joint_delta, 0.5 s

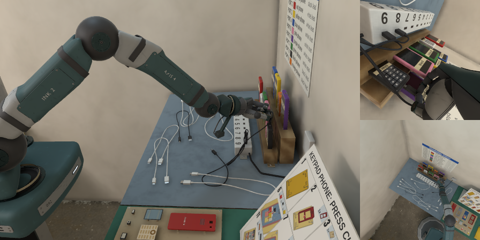R joints -32 48 90 -32 -82, 720 373 158, 94 -12 -31, 10 99 -7, 0, tips 18 37 105, 20 53 107, 7 44 71. Torso joints 624. Base. Camera 601 -485 606, -19 87 -46, 98 16 -11

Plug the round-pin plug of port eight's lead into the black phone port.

R502521496486499500t502518489i503482488m500500495 B500500500
